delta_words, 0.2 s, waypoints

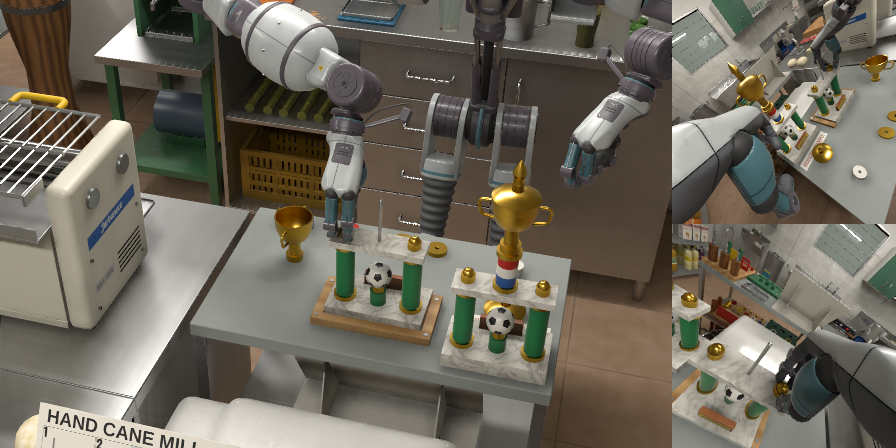R 22 1077 1492, -1 100 -1, -30 -1 -96, 17, tips 17 38 152, 34 78 155, 8 74 152. L 461 989 1510, 1 100 0, 72 -1 69, 29, tips 24 -24 133, 24 -92 135, 9 -54 93. Base. Camera 1273, 0 58 81, 100 0 0

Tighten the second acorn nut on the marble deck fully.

R right 2 ccw 29 open 6t502497499i500503500m500503500 L right 0 ccw 1 open 1t500501500i500500501m500500500 B500500500
